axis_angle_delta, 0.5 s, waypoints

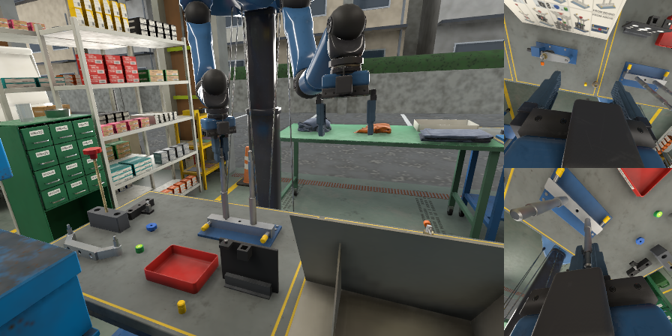R 496 90 1001, 0 0 -100, 80 -60 0, 15. L 566 461 1110, 12 6 -99, 0 -100 -6, 94. Base. Camera 1210 512 1231, -87 -39 -31, -39 92 -4

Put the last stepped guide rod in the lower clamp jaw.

right position: 0.1 -0.2 0.1; rotation: 0.00 0.00 -1.00 62.9; gripper: 0.0
left position: 0.0 -0.1 0.0
base: 0.0 0.0 0.0
